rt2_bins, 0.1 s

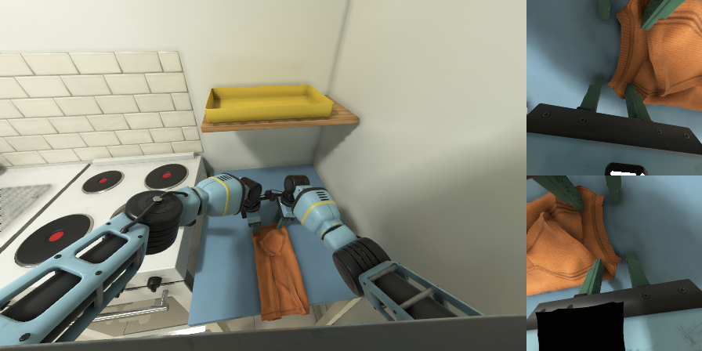R 544 -90 817, -7 27 -96, 99 11 -4, 38. L 528 5 815, -4 -10 -99, -99 -9 5, 38. Base. Head -3 40. Camera 101 -4 1448, 76 -4 -64, -5 -100 0

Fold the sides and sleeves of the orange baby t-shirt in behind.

0 127 128 128 128 129 128 166 127 128 128 128 128 128 166 128 128 128 128 128
